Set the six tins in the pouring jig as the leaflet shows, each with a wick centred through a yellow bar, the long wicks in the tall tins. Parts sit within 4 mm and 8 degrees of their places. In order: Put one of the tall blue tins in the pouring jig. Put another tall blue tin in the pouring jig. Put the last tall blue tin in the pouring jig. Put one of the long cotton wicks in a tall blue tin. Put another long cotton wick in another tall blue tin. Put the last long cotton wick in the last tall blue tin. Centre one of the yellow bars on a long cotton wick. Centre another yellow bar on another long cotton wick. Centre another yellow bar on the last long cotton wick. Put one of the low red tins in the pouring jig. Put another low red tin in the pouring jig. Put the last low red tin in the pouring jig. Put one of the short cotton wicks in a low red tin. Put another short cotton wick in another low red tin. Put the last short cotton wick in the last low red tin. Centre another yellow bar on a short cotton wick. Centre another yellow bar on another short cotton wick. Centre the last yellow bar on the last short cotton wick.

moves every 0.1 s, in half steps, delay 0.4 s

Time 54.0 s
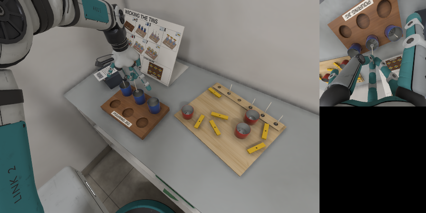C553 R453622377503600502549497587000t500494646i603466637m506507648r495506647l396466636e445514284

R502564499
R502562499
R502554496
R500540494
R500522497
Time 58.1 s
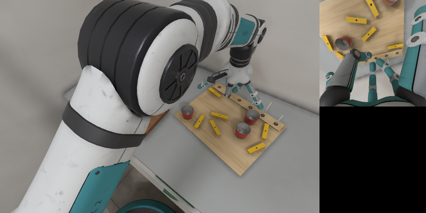C553 R556632353504600503553495584018t500483646i613464629m510514647r490514647l387463629e491530279

R577508480502502499500
R561512482
R539516488
R522516492
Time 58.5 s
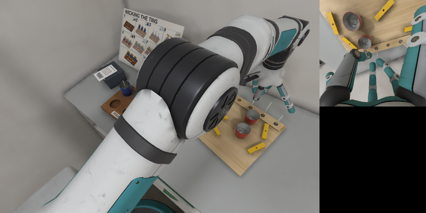C553 R578632347504600503554495584018t500483646i613464629m510514647r490514647l387463629e502544279

R507508496
R500502497
R500498497
hold
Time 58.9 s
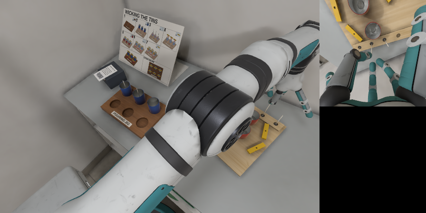C553 R588636345504600504555494583018t500483646i613464629m510514647r490514647l387463629e508555278

hold
hold
R497512497
R497526497
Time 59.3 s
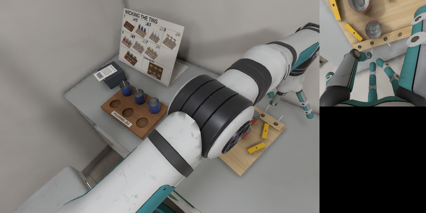C553 R589636345505600504555494583018t500483646i613464629m510514647r490514647l387463629e508556278

R499532498
R499526498
R497514497
R497504497
hold
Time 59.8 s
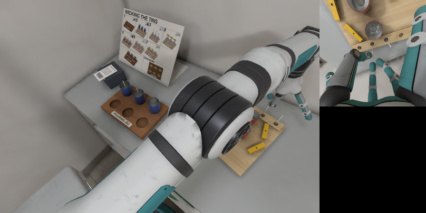C553 R589640345505600504555494583018t500483646i613464629m510514647r490514647l387463629e508558279

hold
hold
Rt500501501m498498500r501498500
Rt500504501m496495500r503496500
